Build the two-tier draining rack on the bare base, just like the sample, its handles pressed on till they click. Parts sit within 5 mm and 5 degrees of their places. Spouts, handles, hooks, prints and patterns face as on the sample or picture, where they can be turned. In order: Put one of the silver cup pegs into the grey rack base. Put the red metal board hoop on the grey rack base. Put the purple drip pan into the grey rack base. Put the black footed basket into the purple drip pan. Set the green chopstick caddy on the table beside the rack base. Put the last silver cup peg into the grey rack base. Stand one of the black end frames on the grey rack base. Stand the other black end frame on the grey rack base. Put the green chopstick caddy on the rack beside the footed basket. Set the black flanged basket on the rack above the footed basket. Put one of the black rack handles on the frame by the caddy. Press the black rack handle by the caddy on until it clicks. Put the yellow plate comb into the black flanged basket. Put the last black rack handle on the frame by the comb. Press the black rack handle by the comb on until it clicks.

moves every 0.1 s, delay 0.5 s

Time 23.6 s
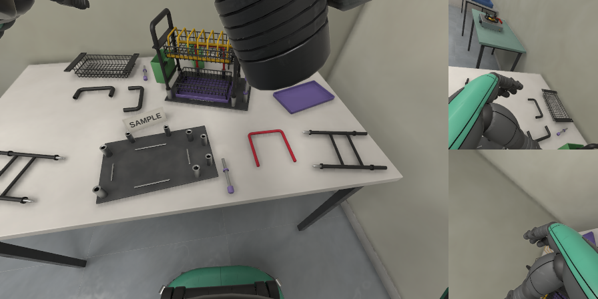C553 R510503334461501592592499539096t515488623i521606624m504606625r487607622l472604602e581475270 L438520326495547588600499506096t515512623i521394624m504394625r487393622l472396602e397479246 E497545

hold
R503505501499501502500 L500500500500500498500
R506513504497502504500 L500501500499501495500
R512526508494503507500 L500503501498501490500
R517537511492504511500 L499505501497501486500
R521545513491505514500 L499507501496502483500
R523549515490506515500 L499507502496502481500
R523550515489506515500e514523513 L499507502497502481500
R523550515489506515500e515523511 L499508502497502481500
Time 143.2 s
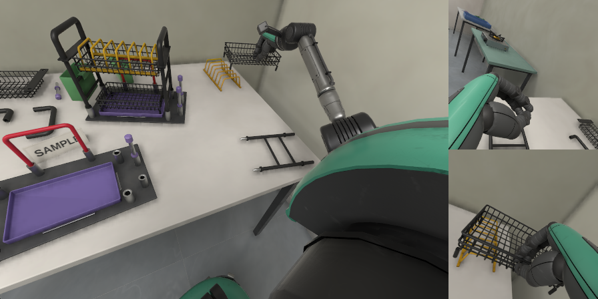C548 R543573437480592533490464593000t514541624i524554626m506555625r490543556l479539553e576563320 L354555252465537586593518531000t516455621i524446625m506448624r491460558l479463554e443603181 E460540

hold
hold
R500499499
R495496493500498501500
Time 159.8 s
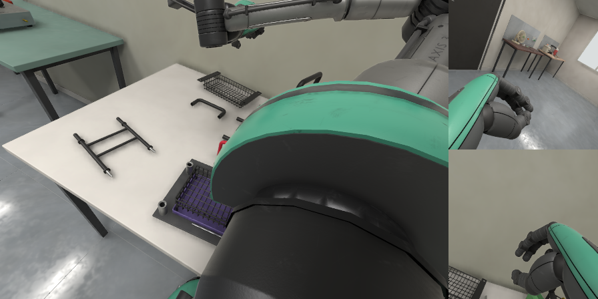C545 R506536393520572567540432562020t515529624i524565626m506565625r490540566l478539560e568497326 L359556186430537562570518569000t516455621i524446625m506448624r491460558l479463554e469604160 E434541

hold
R508498504499502502500
R518496509497505503500
R532494516495510506500
R541492522494513508500
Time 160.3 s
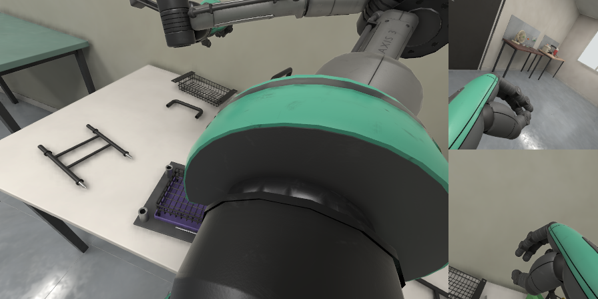C544 R498536393516572568537432563020t515529624i524565626m506565625r490540566l478539560e563497330 L361556179427537558567518572000t516455621i524446625m506448624r491460558l479463554e473604159 E431541

R548493525494514509500
R551494526494515510500
R552495525495515511500
R552497525495515511500
R552501525496515512500
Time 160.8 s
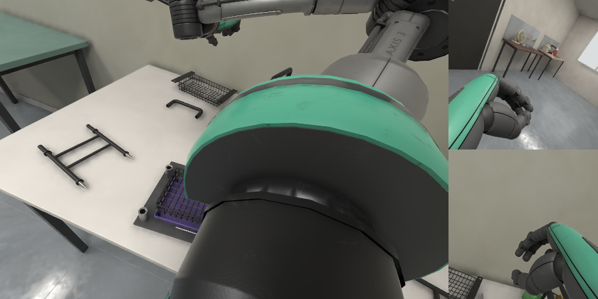C544 R505535397517575564544436563020t515529624i524565626m506565625r490540566l478539560e566497327 L361556179427537558567518572000t516455621i524446625m506448624r491460558l479463554e473604159 E431541

R553504524497515513500
R553508523498514513500
R553511521499513513500
R552516520499513514500
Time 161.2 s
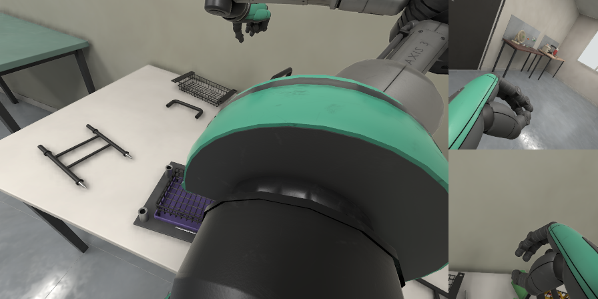C544 R527533408517583553567451556020t515529624i524565626m506565625r490540566l478539560e574499320 L361556179427537558567518572000t516455621i524446625m506448624r491460558l479463554e473604159 E431541

R551520519499513515500
R549525517499512515500
R548528515500511515500
R547532512499511515500
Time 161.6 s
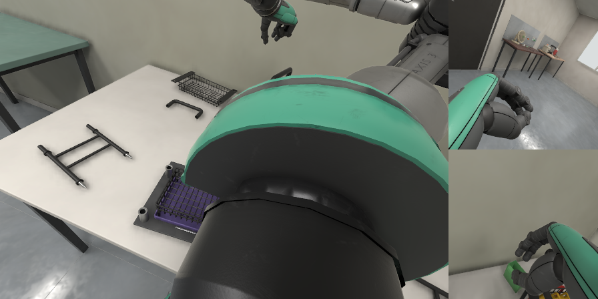C544 R549535417511588546584467542020t515529624i524565626m506565625r490540566l478539560e578503318 L361556179427537558567518572000t516455621i524446625m506448624r491460558l479463554e473604159 E431541

R545535510498511515500
R542539508497511515500
R539542506496511514500
R536544503494511513500
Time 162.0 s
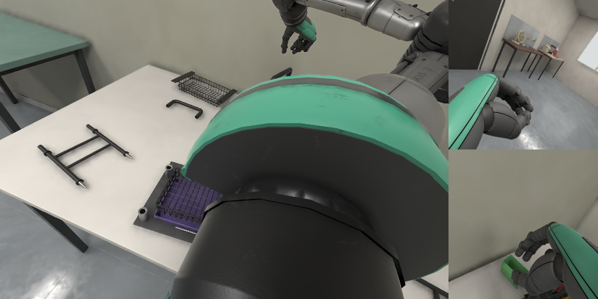C544 R569544424500590543595487527020t515529624i524565626m506565625r490540566l478539560e581509318 L361556179427537558567518572000t516455621i524446625m506448624r491460558l479463554e473604159 E431541

R533546500493511513500
R529544498492511511500
R525541497492510509500
R518531498493508507500
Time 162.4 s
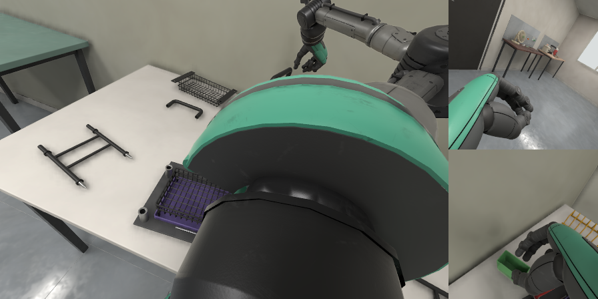C544 R587559428487590542599509512020t515529624i524565626m506565625r490540566l478539560e582517320 L361556179427537558567518572000t516455621i524446625m506448624r491460558l479463554e473604159 E431541

R512521498495505505500
R506510499498503502500
hold
hold
